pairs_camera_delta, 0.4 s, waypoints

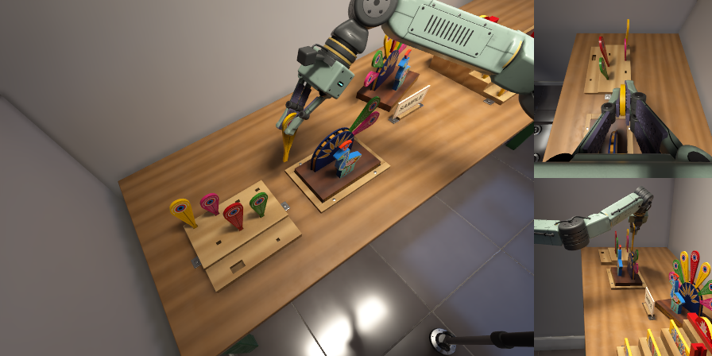R 48 -110 541, -52 74 43, -54 -68 51, 5. Base. Camera 602, -9 -55 -83

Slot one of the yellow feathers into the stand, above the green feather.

position x=+140 y=-86 z=-1 rotation rx=-7.5 ry=-9.6 rz=+6.6 grip=-5 | base forward=+0 left=+0 turn_left=+0.0
